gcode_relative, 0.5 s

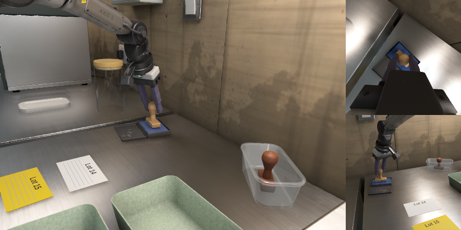R 591 280 71, 37 21 -91, 49 -87 0, 29. Camera 222 -374 316, 53 78 -34, 83 -55 3

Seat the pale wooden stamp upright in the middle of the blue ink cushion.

G91 G1 X0.0 Y0.0 Z0.0 A0.0 B0.0 C0.0 S50.0
